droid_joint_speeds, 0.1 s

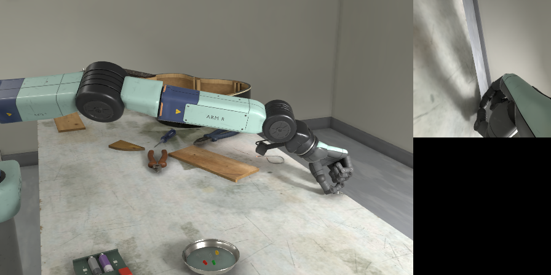R joints -58 83 37 22 -24 33 -65, 382 819 0, 49 24 -84, -44 90 0, 0, tips 17 37 106, 19 52 107, 6 44 69, -10 40 61, -21 40 55. Camera 1204 205 473, -89 31 -32, 33 94 -1

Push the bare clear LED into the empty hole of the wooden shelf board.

[0.00, 0.00, 0.00, 0.00, 0.00, 0.00, 0.00, 1.00, 0.000, 0.000, 0.000, 0.000, 0.000, 0.000, 0.000, 0.000, 0.000, 0.000, 0.000, 0.000, 0.000, 0.000, 0.000]
